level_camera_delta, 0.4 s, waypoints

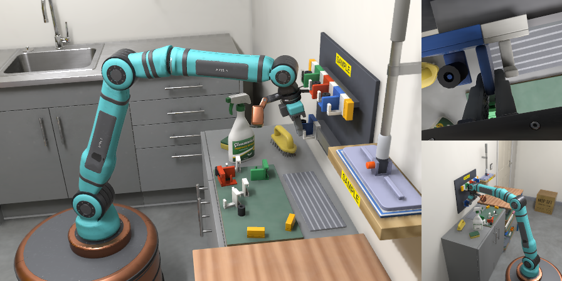R 265 739 1464, 26 97 2, 10 -1 -99, 9. Base. Camera 1730, -2 46 89, 100 5 0

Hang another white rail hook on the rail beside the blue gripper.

R498500499500500500515 B500500500
